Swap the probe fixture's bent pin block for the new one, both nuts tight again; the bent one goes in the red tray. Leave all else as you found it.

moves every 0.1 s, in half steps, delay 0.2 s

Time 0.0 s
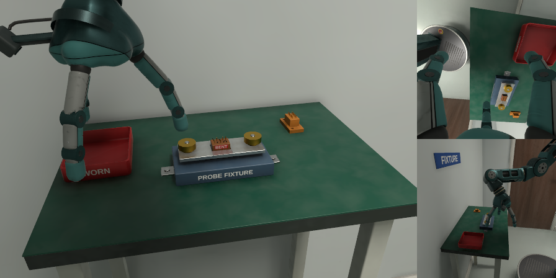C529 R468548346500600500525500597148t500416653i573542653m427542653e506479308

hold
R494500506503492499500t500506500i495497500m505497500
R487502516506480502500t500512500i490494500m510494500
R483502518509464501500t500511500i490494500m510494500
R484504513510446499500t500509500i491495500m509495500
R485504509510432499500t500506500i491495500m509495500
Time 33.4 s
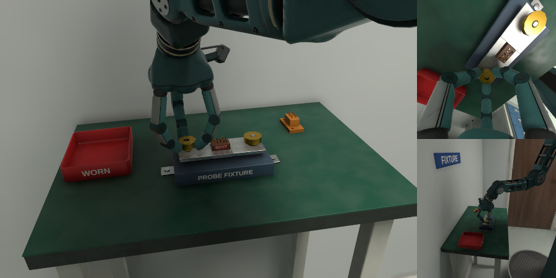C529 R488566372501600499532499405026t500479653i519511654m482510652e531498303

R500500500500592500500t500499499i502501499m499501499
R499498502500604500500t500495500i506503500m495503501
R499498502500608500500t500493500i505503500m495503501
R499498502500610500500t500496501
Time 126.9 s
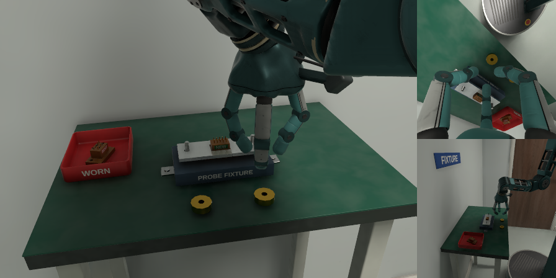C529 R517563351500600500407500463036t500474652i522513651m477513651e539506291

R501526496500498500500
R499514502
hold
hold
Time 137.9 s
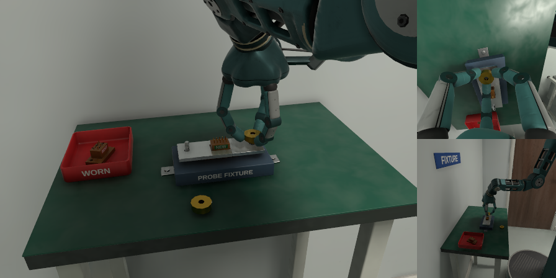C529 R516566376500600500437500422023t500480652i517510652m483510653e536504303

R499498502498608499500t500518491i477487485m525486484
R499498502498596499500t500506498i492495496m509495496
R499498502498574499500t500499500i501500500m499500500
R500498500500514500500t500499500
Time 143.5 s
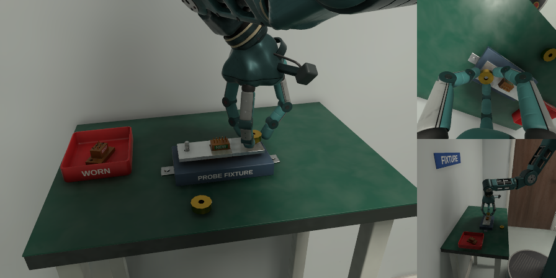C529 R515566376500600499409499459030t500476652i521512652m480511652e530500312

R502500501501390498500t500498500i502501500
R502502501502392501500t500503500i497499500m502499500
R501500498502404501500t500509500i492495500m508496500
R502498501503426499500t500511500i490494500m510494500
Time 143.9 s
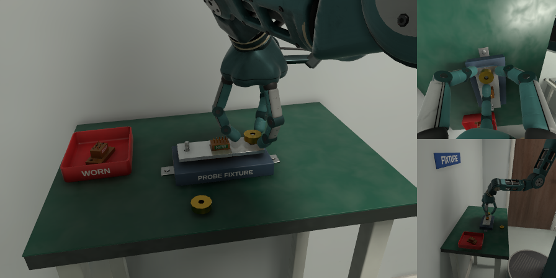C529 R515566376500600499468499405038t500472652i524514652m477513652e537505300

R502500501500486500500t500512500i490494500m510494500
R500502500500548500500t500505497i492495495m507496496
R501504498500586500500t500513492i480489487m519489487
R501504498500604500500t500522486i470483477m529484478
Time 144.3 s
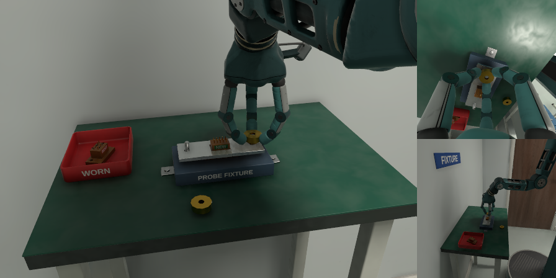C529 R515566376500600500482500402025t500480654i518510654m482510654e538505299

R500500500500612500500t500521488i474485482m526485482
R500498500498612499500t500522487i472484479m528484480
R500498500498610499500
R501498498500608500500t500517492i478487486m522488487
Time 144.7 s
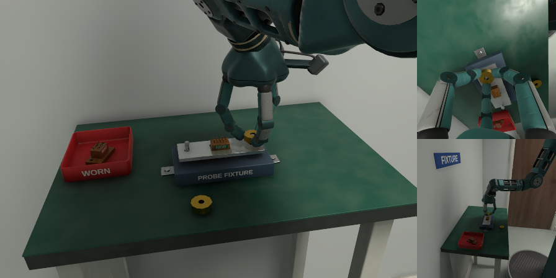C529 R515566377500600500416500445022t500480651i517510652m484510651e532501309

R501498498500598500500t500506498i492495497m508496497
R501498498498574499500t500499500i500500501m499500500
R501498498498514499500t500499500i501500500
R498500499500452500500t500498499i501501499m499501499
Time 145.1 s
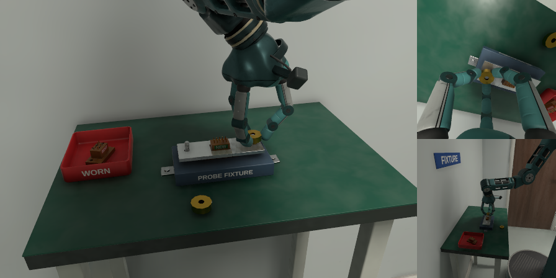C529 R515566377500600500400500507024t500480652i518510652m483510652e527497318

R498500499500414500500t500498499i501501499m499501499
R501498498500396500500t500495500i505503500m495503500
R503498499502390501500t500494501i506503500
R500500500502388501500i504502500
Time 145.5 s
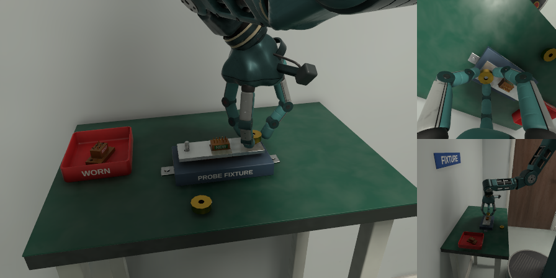C529 R515566376500600499409500460031t500476651i520512652m480512651e530500312

R500500500500390500500t500498501
R500500500500392500500t500502500i498499500m501499500
R502500501502404501500t500508500i493496500m507496500
R503500499503426499500t500511500i490494500m509495500
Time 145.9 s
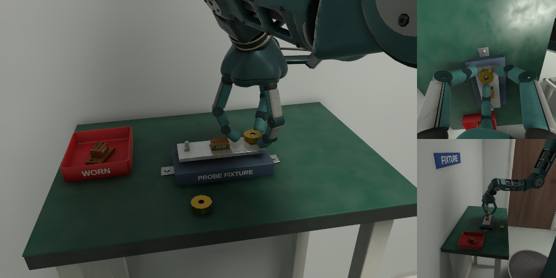C529 R515566376500600499459499409039t500471652i524514652m476514652e536504303

R503500499503486499500t500511500i490494500m510494500
R500500500500548500500t500501499i497498498m503498498
R500502500499588502500t500510494i486492491m514492491
R500504500500604500500t500520488i476486482m525486482
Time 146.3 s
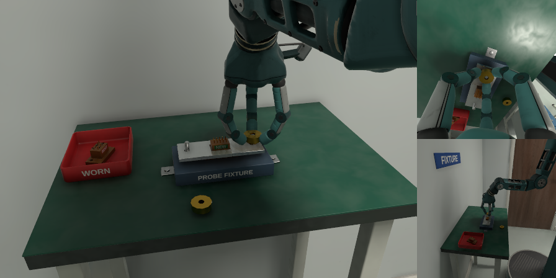C529 R515566376500600500482500402025t500479653i518510653m482510653e539505299

R502500501501610498500t500524486i472484480m528484480
R502498501500612500500t500523487
R502498501500612500500
R500498500498608499500t500517491i479488487m521488487
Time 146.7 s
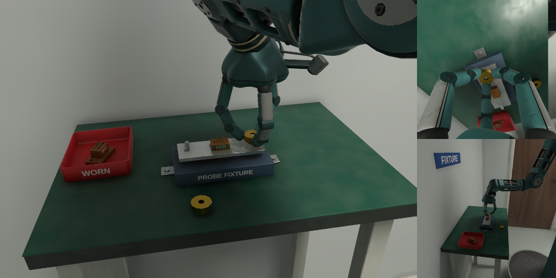C529 R515567376500600500416500445022t500480651i516509651m483510651e532502309

R500498500498596499500t500506498i492496497m508495497
R503498499500574500500t500499500i501500500m499500500
R503498499500514500500t500499500
R501498498500452500500t500498499i501501499m499501499
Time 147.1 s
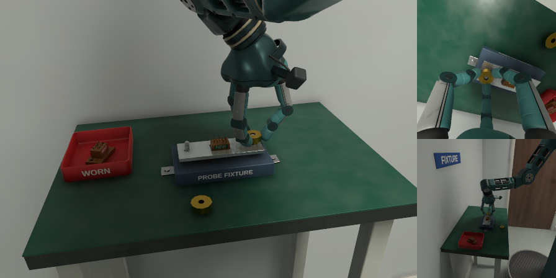C529 R515566377500600500401500512025t500479652i518510652m482510652e527495321

R499500497499414502500i501500499m499501499
R501500498500396500500t500496500i504502500m496502500
R502500501500390500500t500495501i505503501m495503501
R500500500500388500500
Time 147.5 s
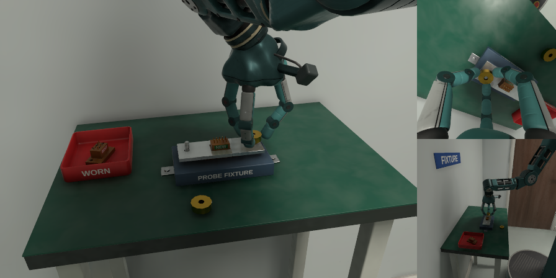C529 R515566376500600499408500460030t500476651i520511651m480511651e530500312

R500500500502390501500
R500500500502392501500t500502501i498499501m501499501
R501500498502402501500t500508500i493496500m506496500
R503500499503422499500t500512500i490494500m510494500
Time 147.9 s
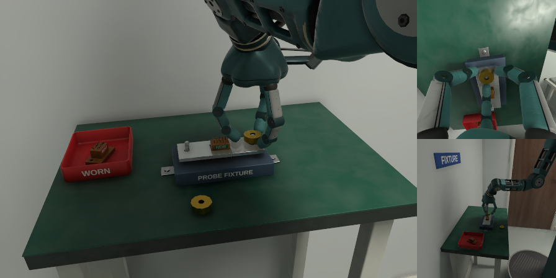C529 R515566376500600499468499405038t500473652i524514652m477513652e537505300

R502500501503454499500t500511500i490494500m510494500
Rt500505497i492495496m507496496
Rt500514491i480489486m519489487
Rt500523485i470483477m529483478
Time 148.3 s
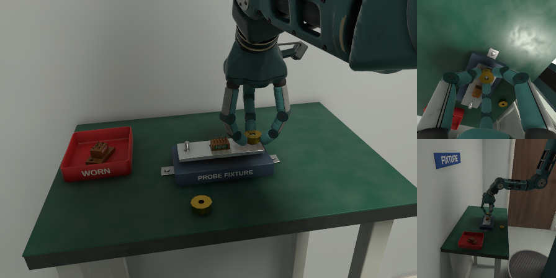C529 R515566376500600501506501400025t500480654i518510654m482510654e540506297

hold
Ri472484480m527484481
R499498502500518500500
R499498502498548499500
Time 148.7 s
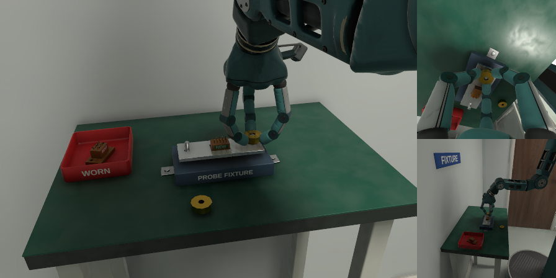C529 R515567376500600500505500400022t500480652i516509652m483510651e540506297

R499498502498578499500
R500498500500598500500
R500498500500608500500
R500498500500610500500
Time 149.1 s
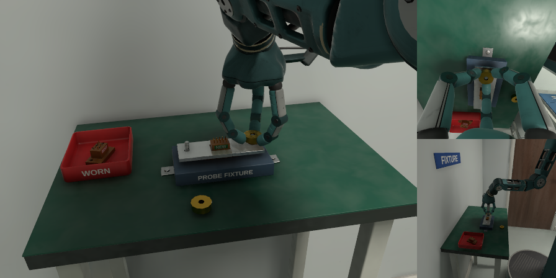C529 R515567376500600500455500411022t500480651i516509652m483510651e536504302

R500498500500610500500
R500498500500612500500
R502498501498604499500t500512495i485491492m514491492
R502498501498590499500t500501500i499500500m501500500
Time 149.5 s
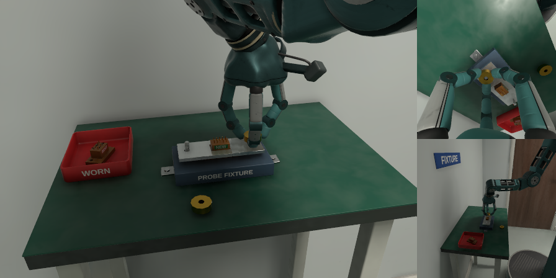C529 R515567376499600500404500474022t500480651i516509651m483510651e529499314

Rt500499500i501500500m499500500
R500498500500482500500t500498500i501500500m499501500
R501500498500430500500t500498499i501500499m499501499
R501500498500402500500t500498499i501501499m498501499
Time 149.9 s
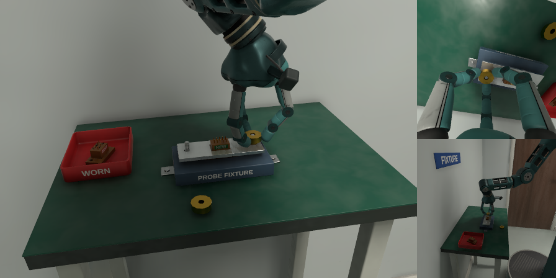C529 R515566377500600500400500505027t500478652i519511653m482511652e527496320

R501500498500392500500t500495500i505503499m495503500
R500500500500390500500i505503500m495503501
R500500500500388500500i504502501
R501500498502390501500
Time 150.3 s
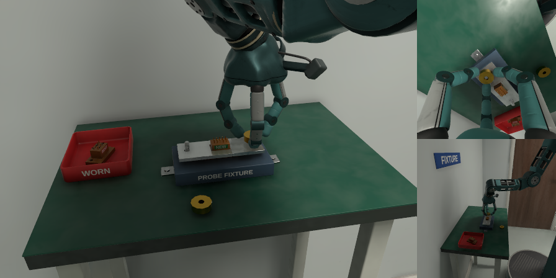C529 R515566376500600499426500433036t500473652i523513652m478513652e533502307

R501500498502398501500t500505501i496498501m504498501
R503500499502410501500t500510500i491495500m509495500
R502500501502454501500t500512500i489494500m510494500
R502500501500520500500t500503499i496498498m504498498
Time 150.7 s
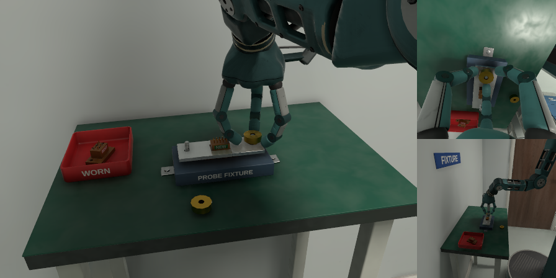C529 R515566376500600500492500400030t500477653i521512653m480512653e539505298

R500500500498570499500t500509495i487493493m513493493
R498502499500596500500t500519489i477486484m524486484
R499500502500608500500t500524486i471483479m529483479
R499498502500612500500
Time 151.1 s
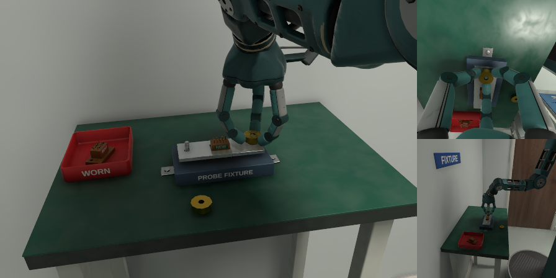C529 R515567376500600500455500411023t500480652i517510652m483510652e536504301

R499498502500612500500i473484481
R501498503500612500500m527484481
R502498501498604499500t500512494i486492492m515491492
R502498501498590499500t500500501i499500500m501500500
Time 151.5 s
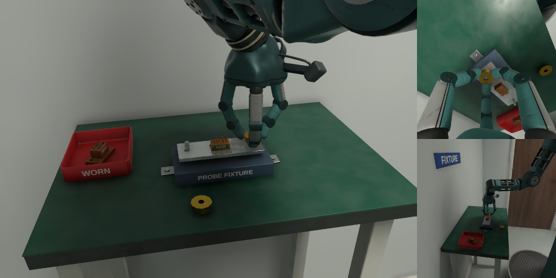C529 R515567376499600500403499474022t500480652i516509651m484509651e529499314

R502498501498546499500t500499500i501500500m499500500
R502498501500480500500t500499500i501500500m499501500
R501500498499430502500t500498499i501500499m499501499
R501500498499402502500t500498499i501500499m498501499
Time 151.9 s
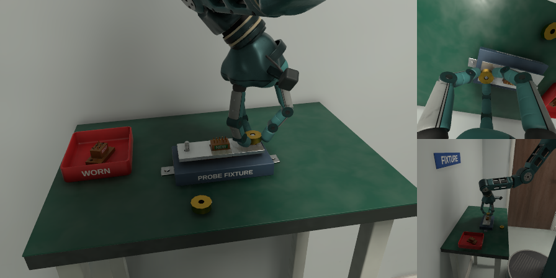C529 R515566377500600500400500504027t500478652i519511652m482510652e527496320

R500500500500392500500t500494500i504503500m495503500
R500500500502390501500m495503501
R499500497502390501500t500497501i504502501
R501500498502390501500
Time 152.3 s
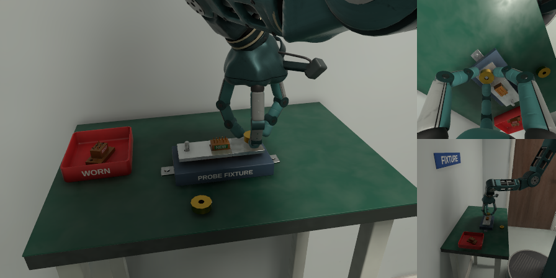C529 R515566377500600499419500441034t500474652i521512652m479512651e531501310

R503500499500396500500t500505500i496497500m504498500
R502500501502410501500t500511500i490494500m509495500
Rt500512500i490494500m510494500
R500500500501520498500t500504500i498499500m502499500
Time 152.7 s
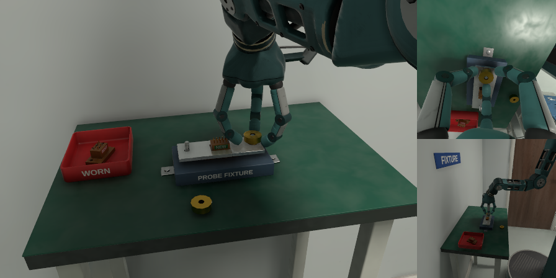C529 R515566376500600499485499401034t500475652i522512652m478513652e538505300

R500502500500570500500t500507495i488493492m510494493
R500502500500598500500t500516489i478487484m521488485
R500500500500608500500t500516491i479488486m520489487
R499498502500610500500t500518490i478487486m521488486
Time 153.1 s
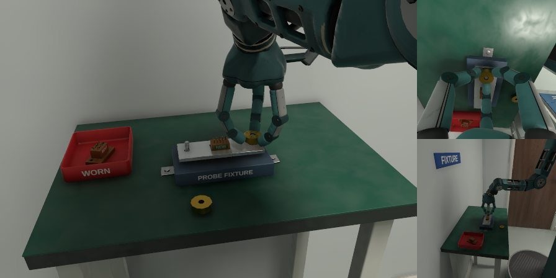C529 R515567376500600500464500407024t500479652i517510652m483510652e538505300

R501498503500612500500t500520489i476486484m524486484
R501498503498612499500t500523488i473484482m526485482
R502496501498602499500t500512495i486491492m514492492
R502496501500590500500t500499500i500500501m500500501
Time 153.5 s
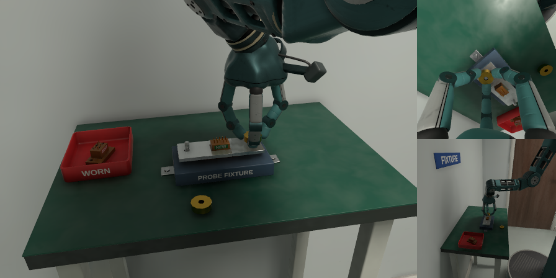C529 R515567376499600500407500464022t500480651i516510651m484509651e531501310

R502498501500546500500t500499500i501500500m499500500
R501498498500480500500t500498500i501500500m499501500
R501500498500430500500t500498500i501500499m499501499
R501500498500404500500t500497500i501501499m498501500
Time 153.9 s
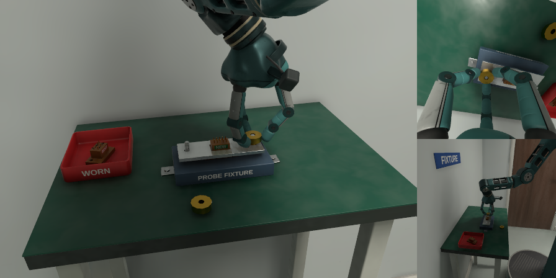C529 R515567377500600500400500510027t500478652i519511652m482510652e527495321

R500500500500392500500t500497500i502501499m497502500
R500500500500390500500t500499500
R500500500500388500500t500499500i502501500m498501500
R501500498500388500500t500499501i503502501m498501501
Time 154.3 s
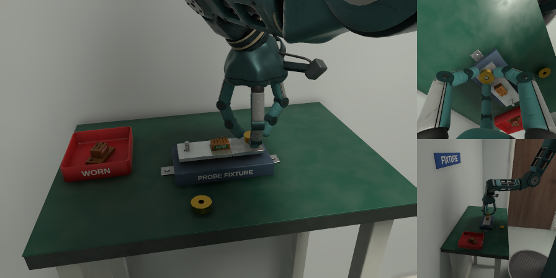C529 R515566377500600499425500433033t500475652i521512651m479512651e533502307

R501500498502398501500t500504501i497498501m503498501
R500500500502412501500t500510501i492495501m508495501
Rt500512500i491495500m510494500
R502500501500518500500t500502499i498499499m502499499
